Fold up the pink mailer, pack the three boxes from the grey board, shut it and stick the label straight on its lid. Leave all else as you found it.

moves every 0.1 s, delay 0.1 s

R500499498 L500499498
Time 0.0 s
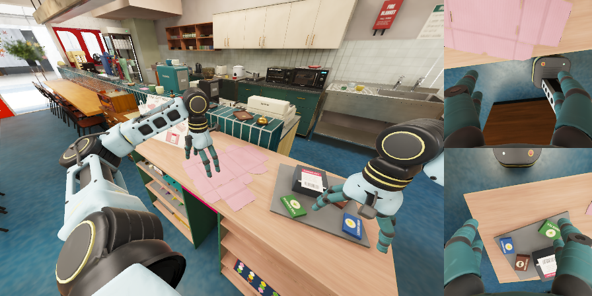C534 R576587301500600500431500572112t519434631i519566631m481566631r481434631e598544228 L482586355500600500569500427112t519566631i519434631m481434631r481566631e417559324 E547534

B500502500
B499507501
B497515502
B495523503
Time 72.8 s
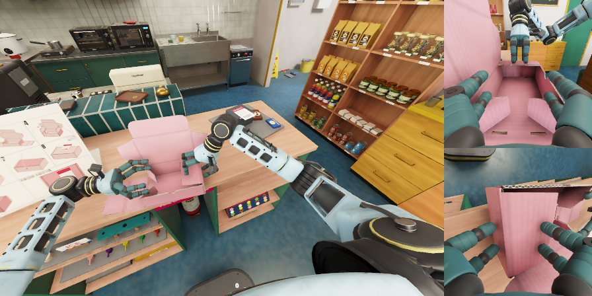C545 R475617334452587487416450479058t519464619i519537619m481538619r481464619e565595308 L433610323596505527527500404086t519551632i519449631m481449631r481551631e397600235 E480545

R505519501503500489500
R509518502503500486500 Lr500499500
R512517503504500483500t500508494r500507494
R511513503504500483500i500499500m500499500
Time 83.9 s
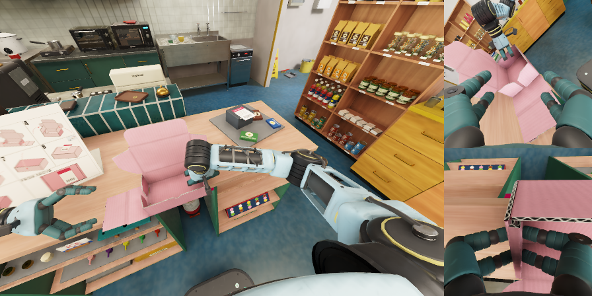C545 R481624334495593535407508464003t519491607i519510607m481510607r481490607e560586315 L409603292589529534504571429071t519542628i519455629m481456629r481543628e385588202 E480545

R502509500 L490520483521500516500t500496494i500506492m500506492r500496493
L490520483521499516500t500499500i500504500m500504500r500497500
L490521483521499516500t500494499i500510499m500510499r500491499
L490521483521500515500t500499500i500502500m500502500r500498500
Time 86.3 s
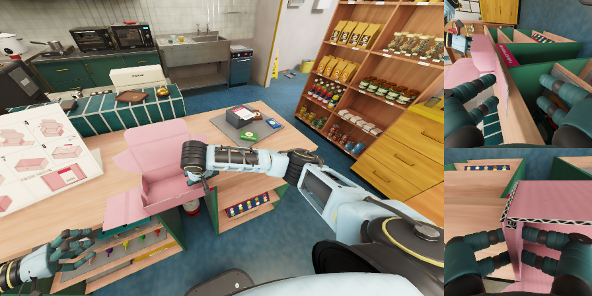C545 R481625335499593536407513465003t519490607i519509606m481509605r481490607e557586316 L400634279575538555470593477056t519536619i519463619m481464619r481536619e401600187 E480545

hold
hold
L501511502
L501523503500501500500
L501532504
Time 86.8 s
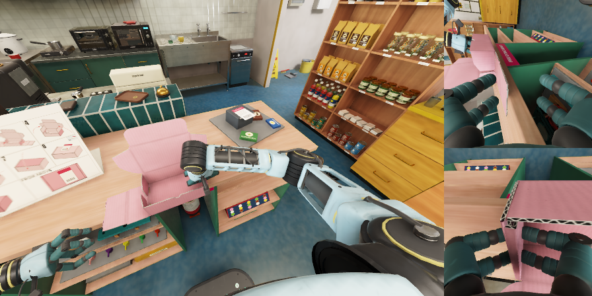C545 R481625335499593536407512464003t519490607i519509606m481509605r481490607e557586316 L400634280575538555470593477056t519536619i519463619m481464619r481536619e401600187 E480545

L502534505500502500500
L509529506e502508512
L516523508
L521514509
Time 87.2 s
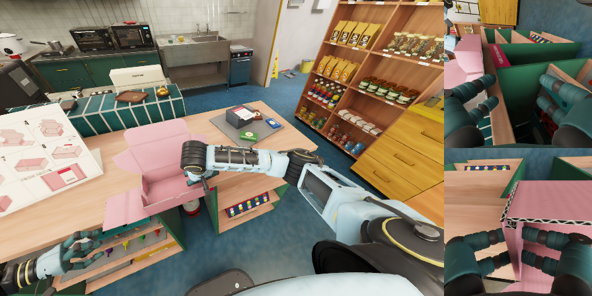C545 R481625335499593536407513464003t519490607i519509606m481509605r481490607e558586315 L401645281576537554470593478056t519536619i519463619m481464619r481536619e402604192 E480545

L522505509
L517490507499500501500
L510477504499500502500
L505470501498501503500
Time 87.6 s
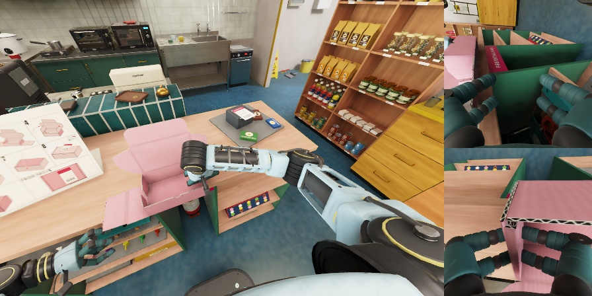C545 R481625335499593536407513464003t519490607i519509606m481509605r481490607e557586315 L407647284576537553470593478056t519536619i519463619m481464619r481536619e403605192 E480545

L503469501498503504500
L503471501498504504500
L503471502498505504500
L504472503498506503500
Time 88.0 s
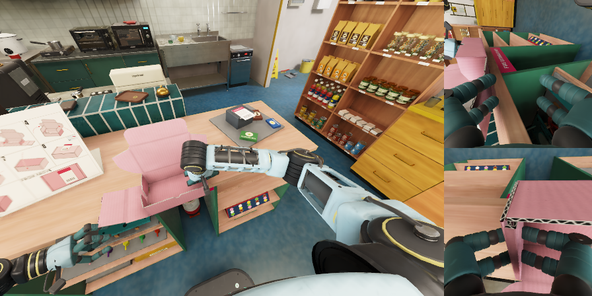C545 R481625335499593536407513464003t519490607i519509606m481509605r481490607e557586316 L408637284575542550465591477056t519536619i519463619m481464619r481536619e400601189 E480545

L506471504498508503500
L508471505498509503500e484488509
L510472506499509503500e484488511
L512473507499509502500m500499500
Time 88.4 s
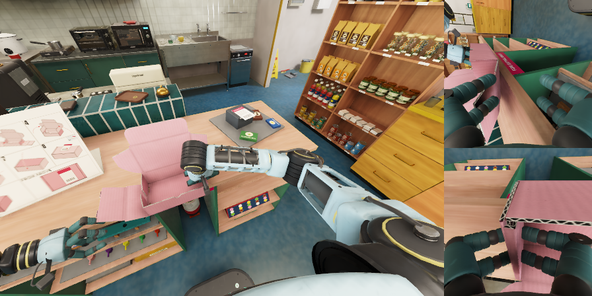C545 R481625335499593536407512465003t519490607i519509606m481509605r481490607e557586315 L409629285577546544460589477056t519536619i519463619m481464619r481536619e397598191 E480545

L515475508500509501500
L517476510500510500500
L518477511500510500500m500498501
L514479515499507503500
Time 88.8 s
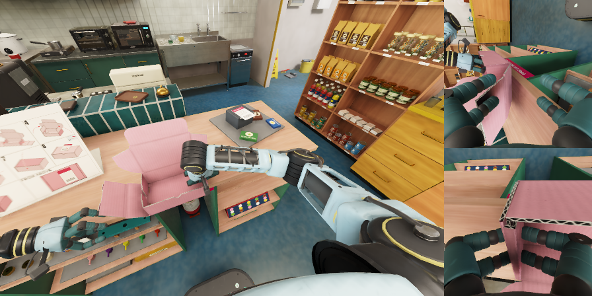C545 R481625335499593536407512465003t519490607i519509606m481509605r481490607e557586315 L413621287581547536457588481056t519536619i519463619m481464619r481536619e392596195 E480545

L511482518498504506500
L508485520497502509500
L508486522496502510500
L508487523496501511500
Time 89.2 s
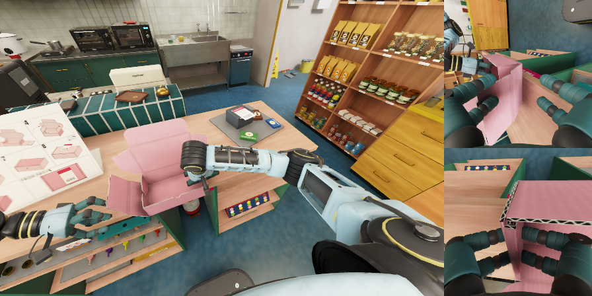C545 R481625335499593536407513464003t519490607i519509606m481509605r481490607e558586315 L417615292580552529451586482056t519536619i519463619m481463619r481536619e389594202 E480545

L508488524496499511500
L508489524496498512500
L508490524496498512500m500498500
L509491522496498511500
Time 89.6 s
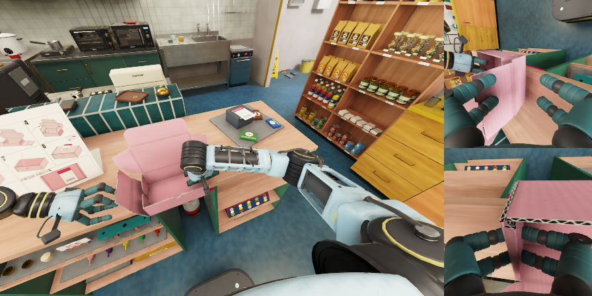C545 R481625334499593536407513464003t519490607i519509606m481509605r481490607e557586315 L419611301572564526440577478056t519536619i519463619m481463619r481536619e386592213 E480545

L510493521496497511500
L511493520497497511500
L511494519497497510500
L514495516498498508500m500500499
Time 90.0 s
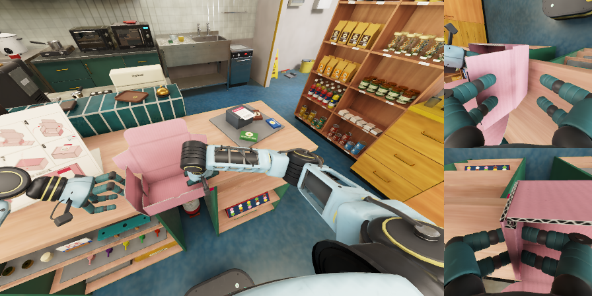C545 R481625334499593536407513464003t519490607i519509606m481509605r481490607e557586315 L422610306565572525433569474056t519536619i519463619m481463619r481536619e386591220 E480545

L516497512
L519499510499499503500
L520500508499499502500m500499500
L523503509499500503500
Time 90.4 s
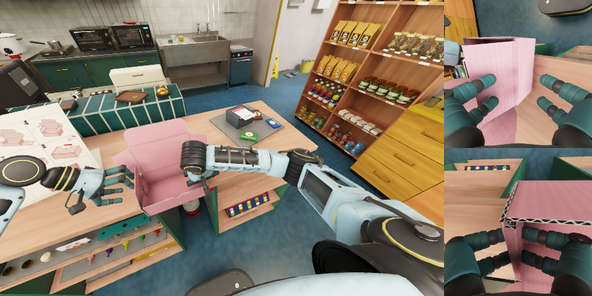C545 R481625334499593536407513464003t519490607i519509606m481509605r481490607e557586315 L426609311559577524429564471056t519536619i519464619m481464618r481536619e387591226 E480545

L523507509499500504500
L519507507
L512504505499500502500m500499501
hold
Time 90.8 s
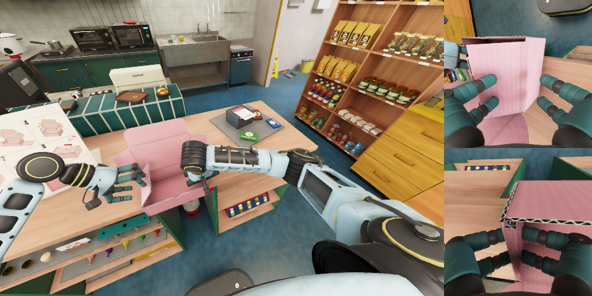C545 R481625334499593536407513464003t519490607i519509606m481509605r481490607e557586315 L432610313556579523427561470055t519536619i519465619m481464618r481536619e389592230 E480545

Li500498500
Lm500498501
Li500498500
L502502501500500501500
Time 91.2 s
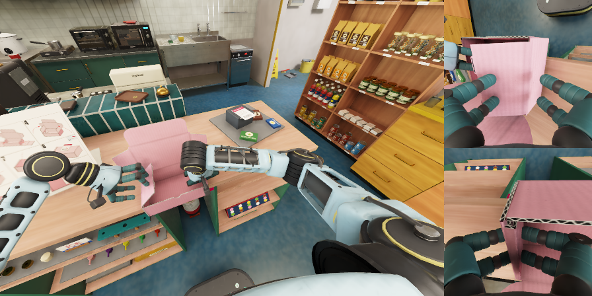C545 R481625334499593536407513464003t519490607i519509606m481509605r481490607e557586315 L433610314556580523426560470056t519536619i519463619m481464619r481536619e390593231 E480545

L507508502498500504500i500500501
L512514504497500508500m500497501
L513518505496500510500
L510519504496500511500
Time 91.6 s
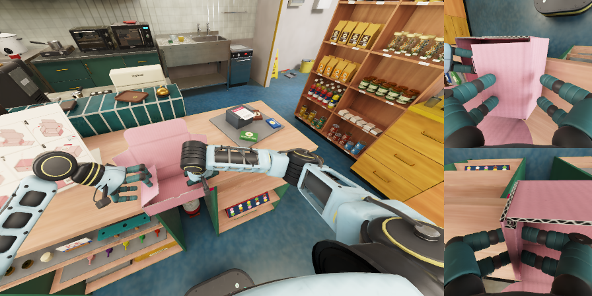C545 R481625334499593536407513464003t519490607i519509606m481509605r481490607e557586315 L435613315552583522424556469057t519536619i519463619m481463619r481536619e390593232 E480545

L506519502496500510500m500499501
L503519501496500509500m500501500
L500519500496500509500i500500499
L497519498496500511500m500502499
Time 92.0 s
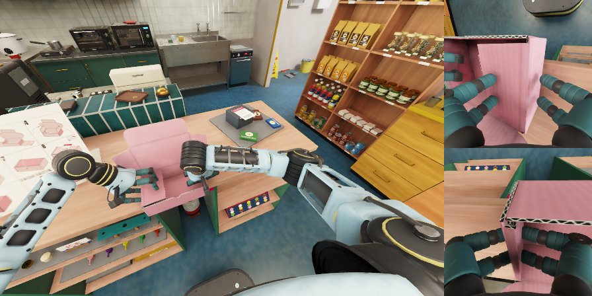C545 R481625334499593536407513464003t519490607i519509606m481509605r481490607e557586315 L436619315543588518418547466056t519536619i519464619m481462620r481536619e392593236 E480545

L492518497495500514500
L489516496494500517500t500493494m500501500r500492494
L491513496493500516500t500492494
L494509497494500514500
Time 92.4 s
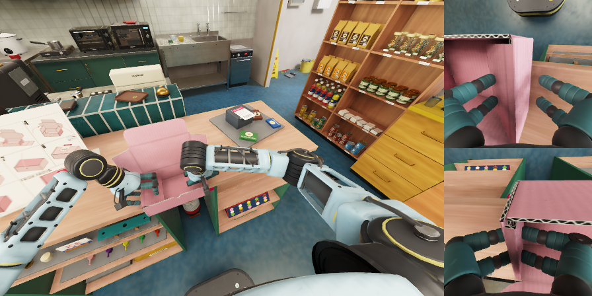C545 R481625334499593536407513464003t519490607i519509606m481509605r481490607e557586315 L434625314530595512412532464052t518532615i519464618m481462619r481532616e392593238 E480545

L497507499495500512500t500496496r500496496
L499506499495500512500r500497497
L499505500496500511500t500497497
L500504500496500511500t500497498r500497497
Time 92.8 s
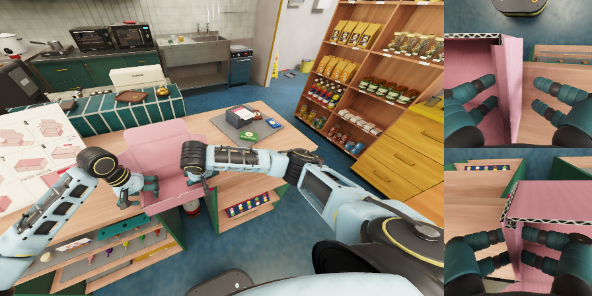C545 R481625334499593536407513464003t519490607i519509606m481509605r481490607e557586315 L432627313517598506409518463046t519526610i519464618m481463619r481527611e393592242 E480545

L500504500496500510500t500496499r500497498
L500504499497500508500t500495500r500496499
L500503500498500507500t500495500r500495500
L500502500498500506500t500495500r500495500
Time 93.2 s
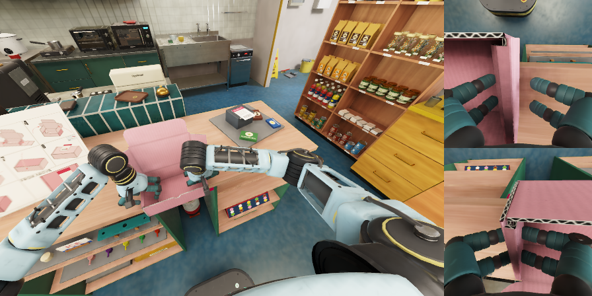C545 R481624334499593536407513464003t519490607i519509606m481509605r481490607e557586315 L432628313507600503408507462041t519521609i519464618m481463619r481523609e395591245 E480545

L500502500498500505500t500495500r500495500
L500502500498500504500t500495500r500495500e499493506
L500503500498500504500t500495500r500495500
L500503500498500504500t500495500r500495500e497491505
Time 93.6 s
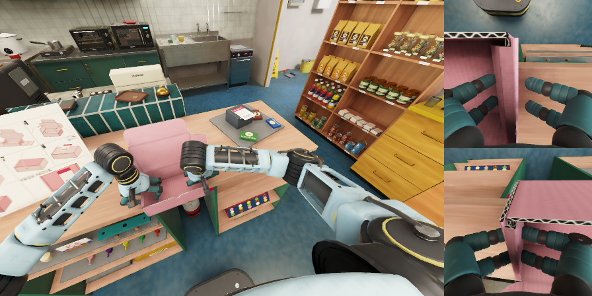C545 R481625334499593536407513464003t519490607i519509606m481509605r481490607e557586315 L431629313501600500407501462035t519515609i519464618m481463619r481517609e395590247 E480545

L500503499498500504500t500495500r500495500
L500502500499500504500t500495500r500495500
L500502500499500505500t500495500r500495500
L500502500499500505500t500495500r500495500e500494506
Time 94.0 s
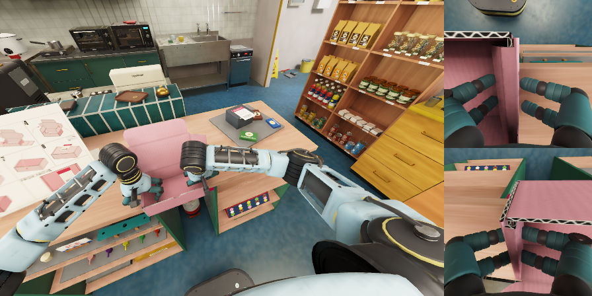C545 R481625334499593536407513464003t519490607i519509606m481509605r481490607e557586315 L431630313497600499408497462029t519509609i519464618m481463619r481511609e395588249 E480545

L500503500498500505500t500496500r500495500
L499503499t500501500r500495500e498492505
L499503499500500499500t500497497i500510498m500510498r500496497e496495499
L498503499502500494500t500493493i500519494m500520494r500491491
